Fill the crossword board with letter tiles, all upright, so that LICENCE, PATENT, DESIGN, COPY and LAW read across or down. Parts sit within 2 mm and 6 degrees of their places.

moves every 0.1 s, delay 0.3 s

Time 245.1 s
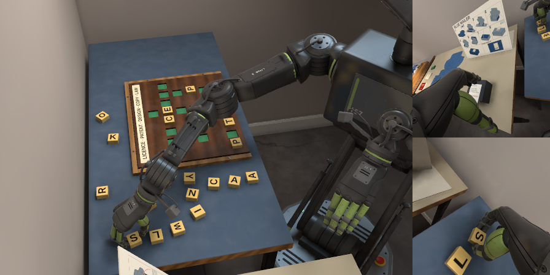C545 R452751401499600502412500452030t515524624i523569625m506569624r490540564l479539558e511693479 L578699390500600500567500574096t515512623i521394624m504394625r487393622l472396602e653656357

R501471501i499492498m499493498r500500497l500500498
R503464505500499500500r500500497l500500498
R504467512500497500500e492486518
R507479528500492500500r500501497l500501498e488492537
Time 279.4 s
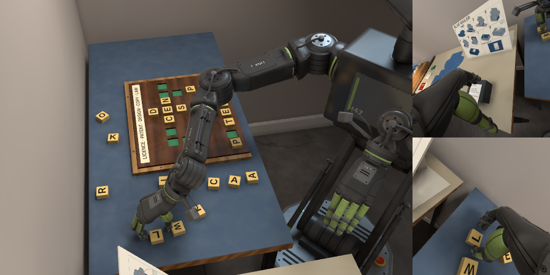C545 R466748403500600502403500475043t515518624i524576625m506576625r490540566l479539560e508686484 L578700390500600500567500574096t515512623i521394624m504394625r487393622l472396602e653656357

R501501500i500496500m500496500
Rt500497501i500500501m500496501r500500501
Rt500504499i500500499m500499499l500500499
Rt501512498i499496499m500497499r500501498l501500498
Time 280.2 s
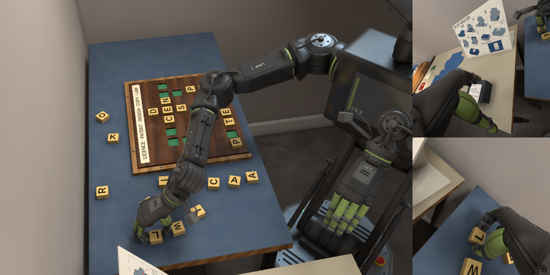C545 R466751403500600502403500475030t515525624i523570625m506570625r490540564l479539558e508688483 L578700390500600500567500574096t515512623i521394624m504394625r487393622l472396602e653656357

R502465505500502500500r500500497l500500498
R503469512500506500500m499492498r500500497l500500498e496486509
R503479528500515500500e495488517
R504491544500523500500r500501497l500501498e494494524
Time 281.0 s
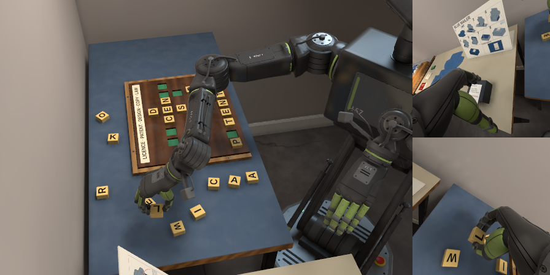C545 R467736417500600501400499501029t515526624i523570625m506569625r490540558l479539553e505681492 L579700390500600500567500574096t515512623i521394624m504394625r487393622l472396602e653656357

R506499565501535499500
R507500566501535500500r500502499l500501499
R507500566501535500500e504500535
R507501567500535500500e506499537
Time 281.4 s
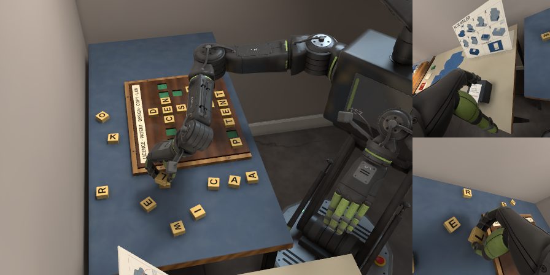C545 R470736446500600500413499550029t515526624i523570625m506569625r490541557l478541552e504681507 L578699390500600500567500574096t515512623i521394624m504394625r487393622l472396602e653656357

R506504565500534500500e507496535
R506509560501532499500e508496532
R505511545501525499500e507497524
R504513529501516500500
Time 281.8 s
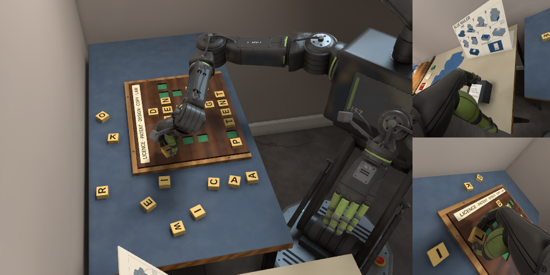C545 R472736474499600500449499586029t515526624i523570625m506569625r490543556l478542551e506682523 L578699390500600500567500574096t515512623i521394624m504394625r487393622l472396602e653656357

R502511515500508500500
R501508505
hold
hold
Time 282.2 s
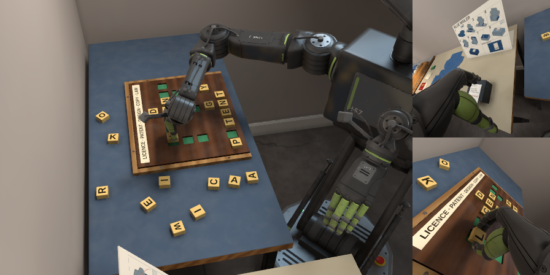C545 R474742491499600501478498598029t515526624i523570625m506569625r490543556l478542551e508681533 L578700390500600500567500574096t515512623i521394624m504394625r487393622l472396602e653656357

R502499500
hold
hold
R501500500
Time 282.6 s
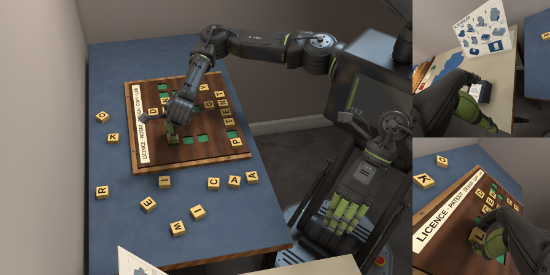C545 R473743492500600501479499598029t515526624i523570625m506569625r490543556l478542551e509681534 L578700390500600500567500574096t515512623i521394624m504394625r487393622l472396602e653656357

R501502500
R501504500
R501505500
R502506499
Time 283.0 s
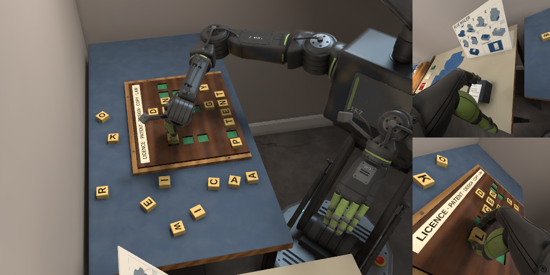C545 R474744492500600501479499598029t515526624i523570625m506569625r490543556l478542551e509681534 L578699390500600500567500574096t515512623i521394624m504394625r487393622l472396602e653656357

R502505499
R501502500
hold
hold
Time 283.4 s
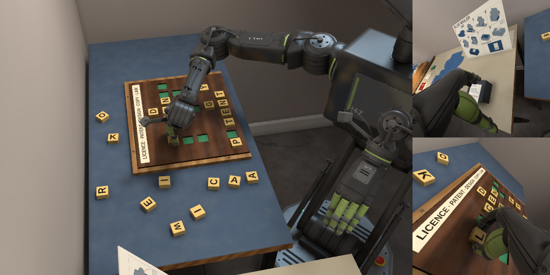C545 R474747492500600501479499598029t515526624i523570625m506570625r490543556l478542551e509682533 L578699390500600500567500574096t515512623i521394624m504394625r487393622l472396602e653656357

Rt500508499i500496500m500496499
R501498500t500499500i500499500m500499500
R501497500t500498500i500502500m500502500
R501496500t500496500i500504500m500504500
R502489499i500504500m500504500
R501482497500499500500t500497500i500502500m500503500r500499501l500499501
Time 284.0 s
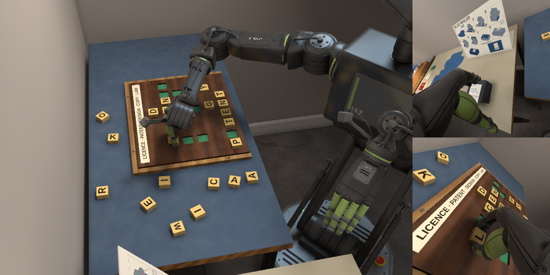C545 R473747492500600501479499598033t515523624i523571625m506570625r490543556l478542551e509682534 L578700390500600500567500574096t515512623i521394624m504394625r487393622l472396602e653656357

R498478487500496500500t500498500i500501500m500502500r500499502
R494479473500493500500t500498500i500501500r500498506l500499504e492494477
R490486454501489500500r500499504e489496461
R487493440500486500500r500497504l501499506e489499449
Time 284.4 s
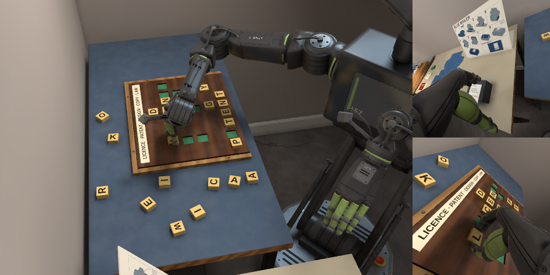C545 R473741489500600501477499597040t515520624i523574625m506575625r490542557l478541551e508681533 L578699390500600500567500574096t515512623i521394624m504394625r487393622l472396602e653656357

R486498433500484500500t500499500r500498503l501499504e492493444
R485499431500483501500r500499503l501499504e496494439
R485500432500483501500e502500440
R486504433499483501500r500501501e507502440
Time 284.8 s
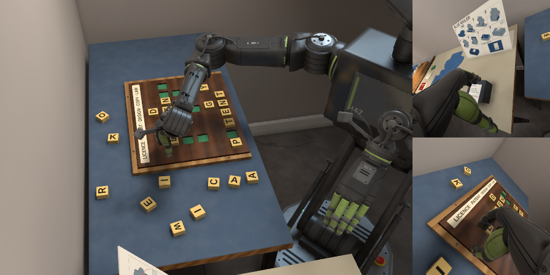C545 R467738465501600502458499591042t515519624i523575625m506575625r490539563l478539558e504679512 L578700390500600500567500574096t515512623i521394624m504394625r487393622l472396602e653656357

R487507441499485501500r500501501
R489508450499487501500r500501501
R493508469500492501500r500501501
R497505486500496501500
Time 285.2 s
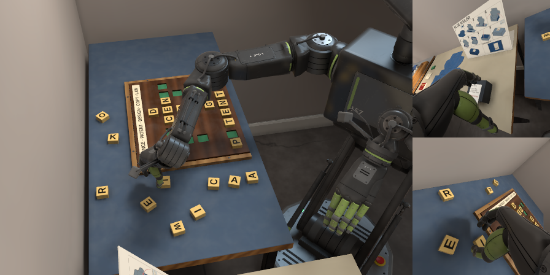C545 R462739440500600502440499580042t515518624i523575625m506575625r490539565l479539559e505679492 L578699390500600500567500574096t515512623i521394624m504394625r487393622l472396602e653656357

R499503497
hold
hold
hold
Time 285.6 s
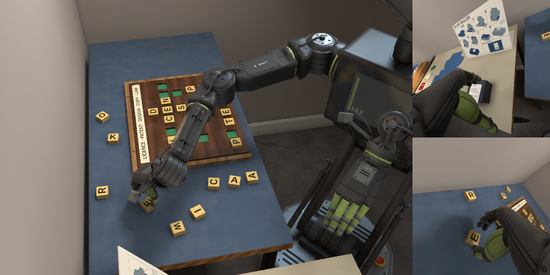C545 R459742428499600502432498573042t515518624i523575625m506575625r490540566l479539560e510681478 L579700390500600500567500574096t515512623i521394624m504394625r487393622l472396602e653656357

R501504504
R500509507499501500500
R500512506
R500513503t500505500i500495500m500494500
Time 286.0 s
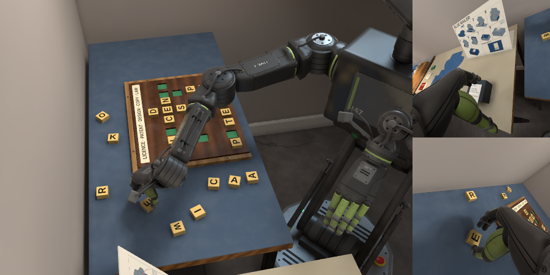C545 R459743428499600502432498573042t515518624i523575625m506575625r490540566l479539560e510681478 L578699390500600500567500574096t515512623i521394624m504394625r487393622l472396602e653656357

R501511501t500501500i500499500m500499500
R501507500t501507499i500497499m500497499r500500499l500500499
R501503500t500503500i500495500m500495500r500500501l500501500
R501501501i500496500m500496500r500500501l501500500
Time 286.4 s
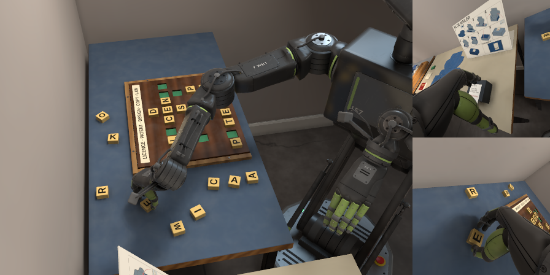C545 R458749430499600501432499574036t515521624i523572625m506572625r490540566l479539560e509684479 L578700390500600500567500574096t515512623i521394624m504394625r487393622l472396602e653656357

R501500501t500498501i500502501m500501501
Rt501506499i500501500m500500499r500500499l500500499
Rt501513497i500496499m500496498r500500497l500500497
Rt501518496i499491498m500491497
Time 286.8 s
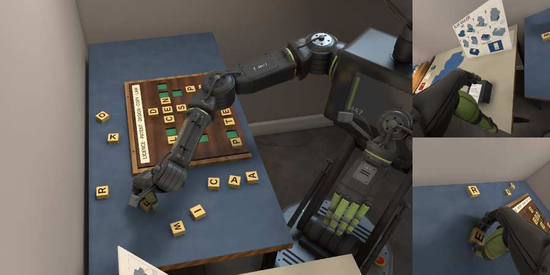C545 R458750430499600501432499574033t515522624i523570625m506570625r490540566l479539560e510685479 L579699390500600500567500574096t515512623i521394624m504394625r487393622l472396602e653656357

R502496500t501515497r500500497l501500497
R502484501i499491498m500491498r500500497
R501471502r500500497l501501498
R500466505t501515496r500500497l500500498e495482505
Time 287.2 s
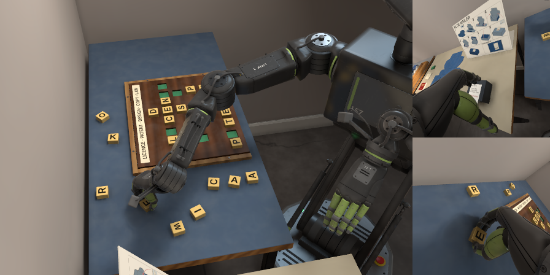C545 R458750430499600501432499574030t515526624i523570625m506570625r490540563l479539557e510685479 L578700390500600500567500574096t515512623i521394624m504394625r487393622l472396602e653656357

R499469512500501500500r500500497l500500498
R498479529501503500500
R495490547500506500500i499493498r500501498l500501498
R494497560500507500500
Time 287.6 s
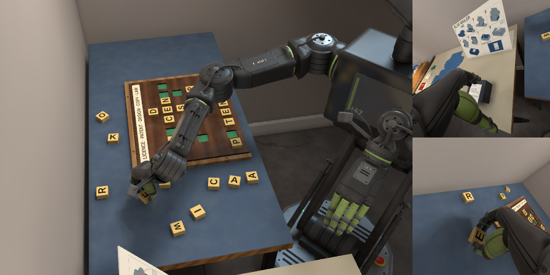C545 R458740432499600501432499574029t515525624i523570625m506569625r490540560l479540554e508680481 L579700390500600500567500574096t515512623i521394624m504394625r487393622l472396602e653656357

R494498566500507499500
R495499568500507499500r499501499l500501499e499497557
R497499568500508500500e503496555
R499499569501508500500e507495554
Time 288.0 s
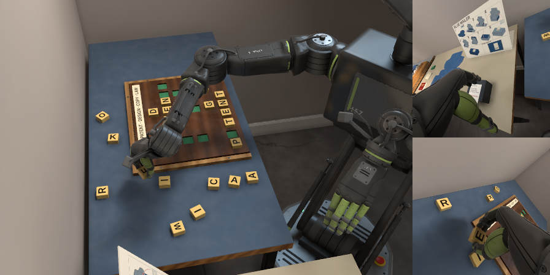C545 R455736456499600501440499580029t515525624i523570625m506569625r491541558l479540552e504677504 L578699390500600500567500574096t515512623i521394624m504394625r487393622l472396602e653656357

R500499569501508500500r500501499
R500498568500508500500
R501499568500508500500
R503499568500507500500
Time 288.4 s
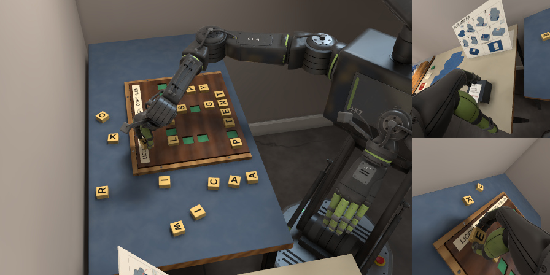C545 R454736486499600502449498586029t515525624i523570625m506569625r490542557l478541551e506676528 L578700390500600500567500574096t515512623i521394624m504394625r487393622l472396602e653656357

R504498569501508500500
R505498567501508500500
R506499566500508500500
R507499566500507500500
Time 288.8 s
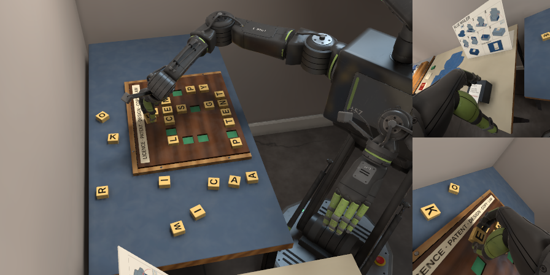C545 R454736512500600501458499591029t515525624i523570625m506569625r490542556l478541551e513676544 L578699390500600500567500574096t515512623i521394624m504394625r487393622l472396602e653656357

R508499566500507500500
R508503563500507500500
R508508558501507500500e522500520 Le499500500
R508511544501506500500
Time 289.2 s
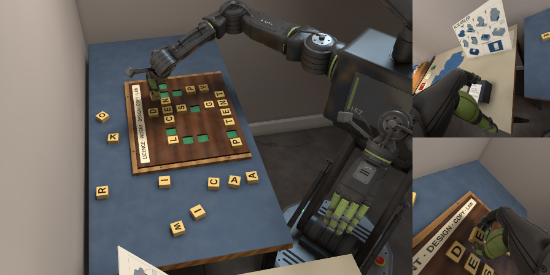C545 R457736544500600501470499595029t515525624i523570625m506569625r490542556l478541551e527674563 L578699390500600500567500574096t515512623i521394624m504394625r487393622l472396602e653656357

R506513529500504500500
R503511514
R501508504
hold
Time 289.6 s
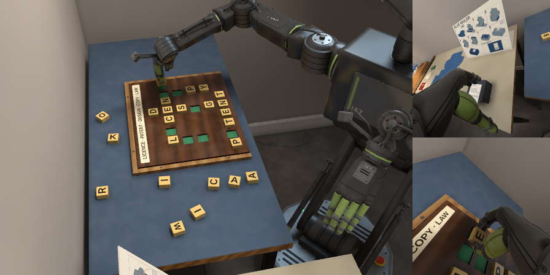C545 R460740563501600502478499597029t515525624i523570625m506569625r490542556l478541551e533674569 L579699390500600500567500574096t515512623i521394624m504394625r487393622l472396602e653656357

R501500499
hold
hold
hold
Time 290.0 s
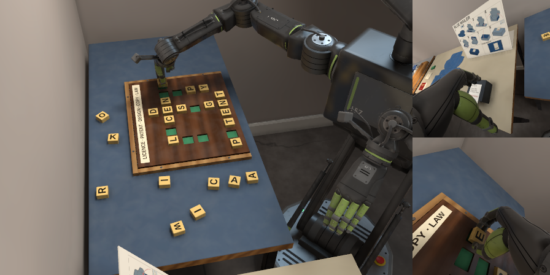C545 R460743566501600502478498598029t515525624i523570625m506569625r490542556l478541551e533674569 L578699390500600500567500574096t515512623i521394624m504394625r487393622l472396602e653656357

hold
R501498499
R501498498
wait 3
R500499501
R499500502
R500501501
